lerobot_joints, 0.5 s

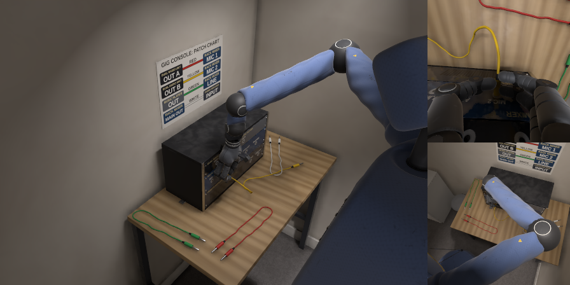R joints 100 30 -114 108 -67 -2 59, 739 -104 895, 10 3 -99, -30 95 0, 3, tips 0 -16 160, 15 8 161, -15 11 162. Torso joints 721. Base. Camera -123 598 1861, 66 -48 -58, -59 -81 1
{"j1.pos": 100.1, "j2.pos": 30.4, "j3.pos": -113.6, "j4.pos": 107.9, "j5.pos": -66.9, "j6.pos": -2.4, "j7.pos": 58.8, "grip.pos": 2, "thumb_x.pos": 0.0, "thumb_y.pos": -15.9, "thumb_z.pos": 159.5, "index_x.pos": 15.2, "index_y.pos": 8.5, "index_z.pos": 160.6, "middle_x.pos": -15.2, "middle_y.pos": 11.2, "middle_z.pos": 162.0, "t1.pos": 720.8, "forward.pos": 0.0, "left.pos": 0.0, "turn_left.pos": 0.0}

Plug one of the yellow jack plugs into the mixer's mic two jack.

{"j1.pos": 99.9, "j2.pos": 29.8, "j3.pos": -113.5, "j4.pos": 106.3, "j5.pos": -66.7, "j6.pos": -2.1, "j7.pos": 58.1, "grip.pos": 0, "thumb_x.pos": 0.0, "thumb_y.pos": 4.6, "thumb_z.pos": 146.3, "index_x.pos": 15.2, "index_y.pos": -7.7, "index_z.pos": 150.6, "middle_x.pos": -15.2, "middle_y.pos": -6.7, "middle_z.pos": 151.1, "t1.pos": 720.7, "forward.pos": 0.2, "left.pos": 0.0, "turn_left.pos": 0.0}
